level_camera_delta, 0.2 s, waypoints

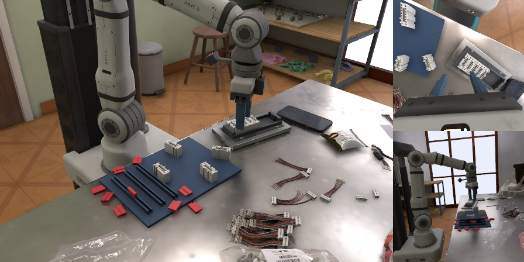R 122 444 784, 1 100 0, 34 0 94, 55. Camera 1271, 1 52 85, 100 -1 0

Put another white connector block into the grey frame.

R482499474501544500500
